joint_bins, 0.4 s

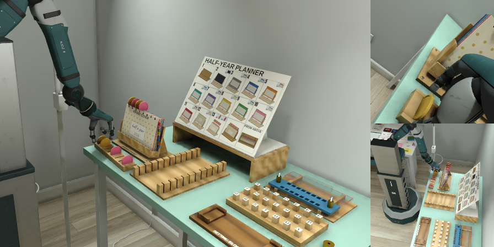R joints 93 37 130 -24 1, 49 -464 42, 1 0 -100, -7 -100 0, 35, tips 15 12 125, 15 81 125, 6 43 74. Torso joints 674. Base. Camera -1163 162 603, 71 -62 -34, -64 -76 5

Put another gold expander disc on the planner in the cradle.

128 131 127 126 128 89 128 130 128 128 126 128 128 128 128 128 128 128 128
